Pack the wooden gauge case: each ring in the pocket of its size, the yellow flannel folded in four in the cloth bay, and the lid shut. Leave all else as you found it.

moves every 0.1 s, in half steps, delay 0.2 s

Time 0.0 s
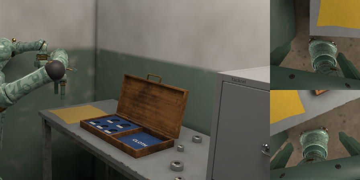C513 R405615673499600500549500413110e416565601 L362609743500600500550500413110e299568776

hold
R498494498 L498494498
R498480498e495484497 L496480499e492474491
R496462499e489468496 L495464497e487452486
R495448497502500498500e485456497 L495448497502500498500e487442484
R495444497e483452497 L497442496e488440482
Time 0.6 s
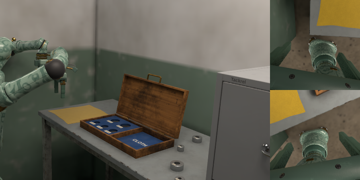C513 R405612673499600500549500413110e416564600 L362606743499600499550500413110e298565775

R500448500e483452497 L500448500e491444483
R500456500e485456499 L500454500e491450487
R500458500e485456499 L500456500e494452489
R500458498e485456499 L500458500e494452489
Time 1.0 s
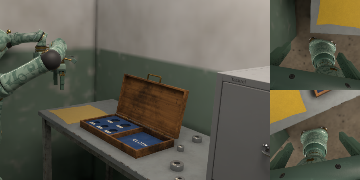C513 R404601672500600500549500413110e412554600 L361595743500600500550500413110e296553771

R500456500e485456499 L500458500e496452489
R500460500e488460500 L500460500500500500500e496454489
R502470500e490466502 L502470502e498460490
R502486502498500502500e496478503 Le499472496
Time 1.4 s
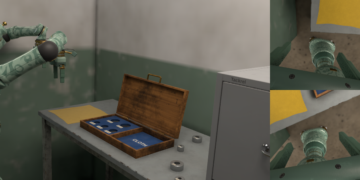C513 R404592673500600500549500413110e409544599 L361585743500600500550500413110e294542768

hold
L500500500
hold
L500496500500500500500
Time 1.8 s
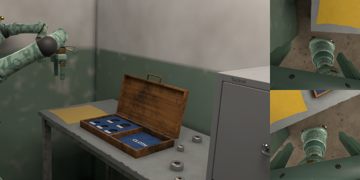C513 R404589673499600500549500413110e408539600 L362583743500600500550500413110e294536767

hold
hold
R496500501502502502500
R491500504505506505500e501502494
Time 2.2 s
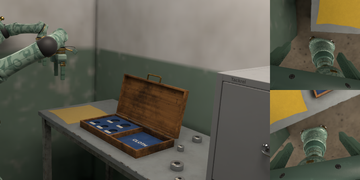C513 R405589673499600500549500413110e408539600 L362583743500600500550500413110e294536767

R485502507508508509500e499498492
R480502510511512514500e500500490
R474500513514516518500e504506487
R468500516515522524500e503504481
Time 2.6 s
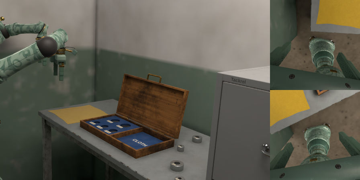C513 R402590674494600504545506411110e408539599 L362583743500600500550500413110e294536767

R463496519516526530500e502504479
R458490524519532535500e504508479
R455484529520538541500e505512475
R453474533520544549500e503510473
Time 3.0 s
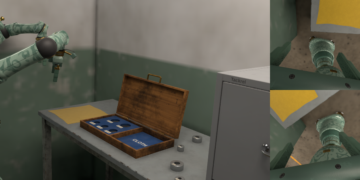C513 R394589679475595520521526406110e409541594 L362583743500600500550500413110e294536767

R456462539519550555500e503510471
R461450542518556562500e502510469
R469440542515560570500e503514465
R485430541513564579500e503518465
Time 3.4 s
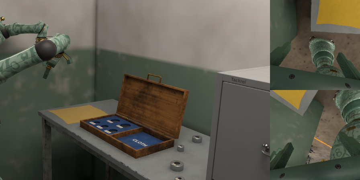C513 R386583686455579542480537409110e409542590 L362583743500600500550500413110e294536767

R504422542509570588500e501516461
R526420540506572597500e499514462
R551422533503574601500e498516460
R576430524500574608500e500524459 L498498498
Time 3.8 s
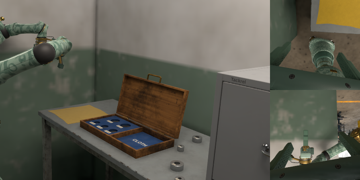C513 R386566696448538576419505442110e409545581 L362583743500600500550500413110e294536767

R596446514499574614500e498522460
R614468501498574616500
R625492484496572617500
R628518468496572619500
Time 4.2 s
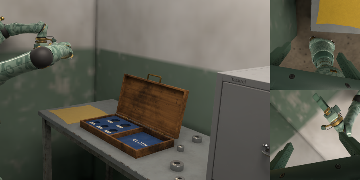C513 R406555700480508598426434490110e409549573 L362583743500600500550500413110e294536767

R624546454496572619500
R613570440495572615500
R594590427495570611500
R574604417493568605500
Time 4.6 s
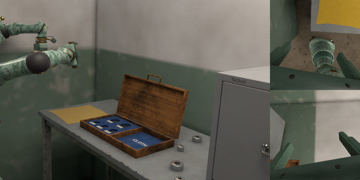C513 R429562692521511597495401513110e408552567 L362583743500600500550500413110e294536767

R550610411492568599500
R525612408489566592500e491518473
R505610407487562584500
R487604409486556576500
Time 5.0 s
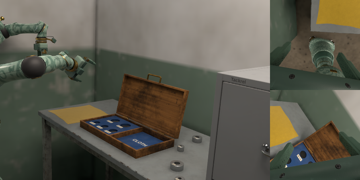C513 R444587671547548574574433496110e405557558 L362583743500600500550500413110e294536767

R473592413484552568500
R464580419483548560500e492514481
R460568428483542552500
R457556435484536546500
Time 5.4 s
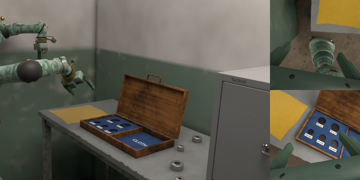C513 R439607653540577550591475467110e403560554 L362583743500600500550500413110e294536767

R459544445485530538500
R463532454485524529500
R469524465488518523500
R477516476493512518500
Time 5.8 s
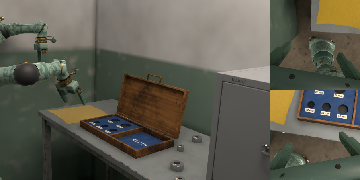C513 R431617641527590535586494449110e401561551 L362583743500600500550500413110e294536767

R485510485496508511500e499510496
hold
hold
R500498500
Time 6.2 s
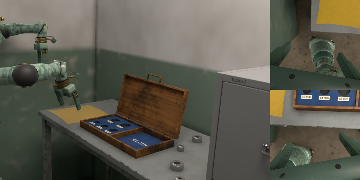C513 R427620637520594528581500442110e400562550 L362583743500600500550500413110e294536767

hold
hold
R500498498
hold
R498498500
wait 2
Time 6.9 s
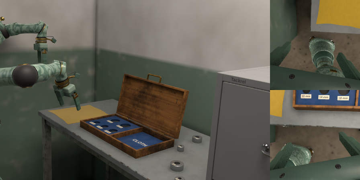C513 R427619636520594528581500442110e400563550 L362583743500600500550500413110e294536767

R493500503494500503500
R483504507487500509500
R472506513480500514500
R465508519477500517500
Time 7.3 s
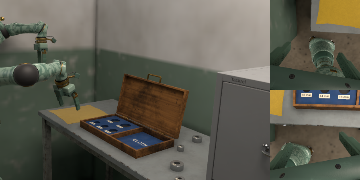C513 R426620637518595526581500442110e401562551 L362583743500600500550500413110e294536767

R461508522475500517500
R461510520475500519500
R470506514479500516500
R479504508485500509500
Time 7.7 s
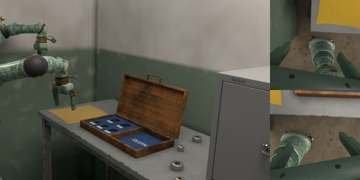C513 R417622642505600506581500442110e408553567 L362583743500600500550500413110e294536767

R491500504493500503500
R496500501
hold
hold
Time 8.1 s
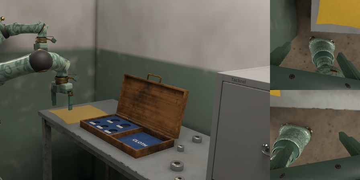C513 R415622643500600499581499442110e409551572 L362583743500600500550500413110e294536767

hold
B501497502
B504491504
B507484507
B510478511
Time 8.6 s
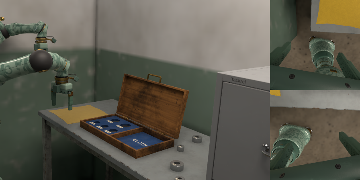C513 R415622643500600499582499442110e410551572 L362583743500600500550500413110e294536767

B513472514
B515466516
B517461519
B520456522
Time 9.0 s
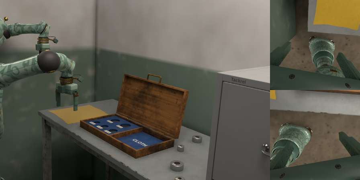C513 R424622640500600499584499445110e424551569 L368583738500600500553500415110e300536759

B522452524
R502500500 B523448525
B525445526
B527443528
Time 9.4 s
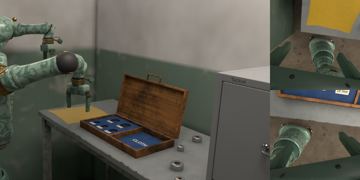C513 R441622637500600499587499451110e447551565 L378583731500600500559500419110e310536746

B528441529
B528439530
B528438530
B528439530
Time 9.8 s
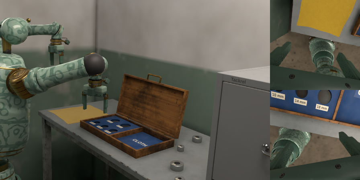C513 R464622634501600499591499458110e476551563 L393583722500600500565500424110e324536731

B528440529
B527441529
B526444528
B525446526
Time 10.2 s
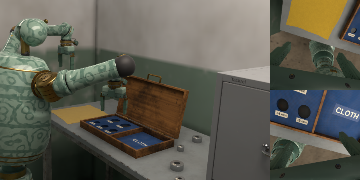C513 R488622632501600499594499467110e505551563 L409583714500600500572500430110e339536717

B523450524
B521454523
B519458521
B516463518
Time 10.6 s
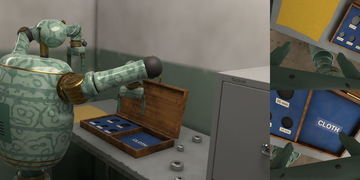C513 R508622633500600499597499474110e530551565 L424583708500600500577500436110e353536706

B513469515
B511475512
B509481509
B506488506
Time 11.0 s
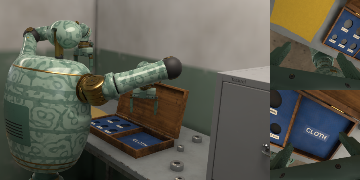C513 R521623634500600499598499479110e543551567 L433583705500600500580500440110e361536701

B502494503
hold
hold
hold
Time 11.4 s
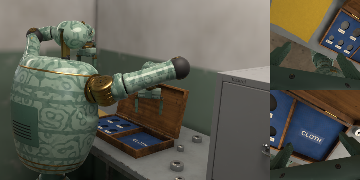C513 R526623635500600499598499481110e550551568 L437583704500600500581500441110e365536699

hold
hold
hold
R506504480
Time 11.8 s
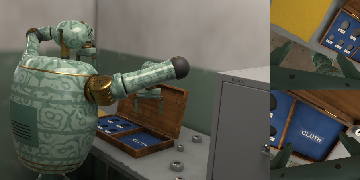C513 R526622635501600499598499481110e550551568 L436583704500600500581500441110e364536698

R517512458500502500495
R528518432
R534522412500502500491
R537526403500502500500
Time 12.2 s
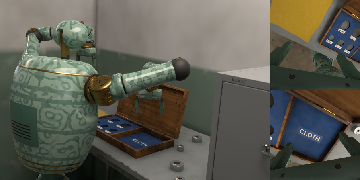C513 R528624629501600499598499480105e551555559 L436583704500600500581500441110e364536698

R538528401500504500496e490570384
R540528399
R541528396500504500496
R541528396
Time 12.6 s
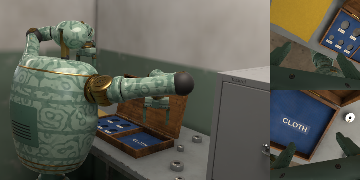C513 R535629611500600500598500478097e550564540 L436583704500600500581500441110e364536698

R541528396498504498496
R542528398
R542526398498504498497
R540526401
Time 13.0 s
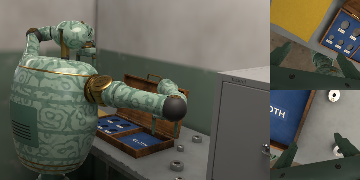C513 R544635589500600501597501476089e539581516 L436583704500600500581500441110e364536698

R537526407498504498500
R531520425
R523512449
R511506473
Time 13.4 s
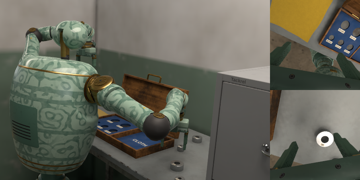C513 R553641566500600501596500473086e521594500 L436583704500600500581500441110e364536698

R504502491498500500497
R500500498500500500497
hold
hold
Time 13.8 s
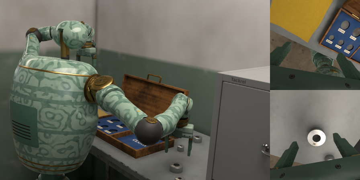C513 R555642561500600500596500473083e519594499 L436583704500600500581500441110e364536698

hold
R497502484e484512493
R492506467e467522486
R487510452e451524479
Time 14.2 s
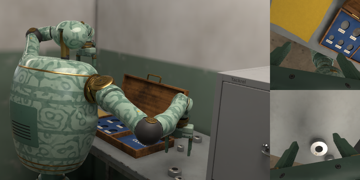C513 R555643561500600500596500473083e519595498 L436583704500600500581500441110e364536698

R485516444e443524476
R488530456e450528485
R493540473498502498500e467530496
R496542489e478528500
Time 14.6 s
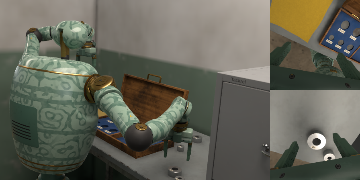C513 R553645552500600501596500473083e509600494 L436583704500600500581500441110e364536698

R498540498500500500500e489522504
R500534500e493518505
R500528500e493518505
R500516500e497512505
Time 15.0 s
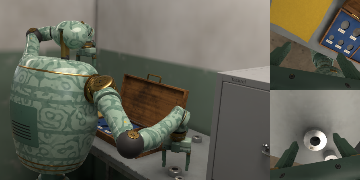C513 R552655548500600500596500473083e503607494 L436583704500600500581500441110e364536698

hold
hold
R498498500500500500461
hold
